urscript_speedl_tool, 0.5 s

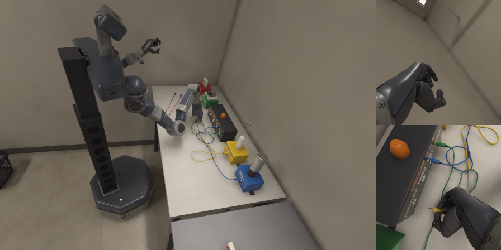R 214 830 1064, 29 77 57, 14 55 -82, 2, tips 18 34 106, 18 57 108, 7 45 62, -10 43 56, -22 42 51. L -133 487 1365, 82 17 55, -14 99 -9, 12, tips 17 -28 107, 17 -67 108, 6 -43 74, -10 -40 66, -22 -39 59. Base. Camera 872, 9 66 74, 99 -14 0

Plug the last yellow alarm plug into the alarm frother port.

speedl(in_tool([0.015, 0.011, 0.023, -0.01, 0.01, 0.02]), a=5) # right
rq_move(255) # right
set_thumb([0.000, 0.000, 0.000]) # right
set_index([0.000, 0.000, 0.000]) # right
set_middle([0.000, 0.000, 0.000]) # right
set_ring([0.000, 0.000, 0.000]) # right
set_little([0.000, 0.000, 0.000]) # right
speedl(in_tool([0.000, 0.000, 0.000, 0.00, 0.00, 0.00]), a=5) # left
rq_move(224) # left
set_thumb([0.000, 0.000, 0.000]) # left
set_index([0.000, 0.000, 0.000]) # left
set_middle([0.000, 0.000, 0.000]) # left
set_ring([0.000, 0.000, 0.000]) # left
set_little([0.000, 0.000, 0.000]) # left
set_base([0.000, 0.000, 0.000])
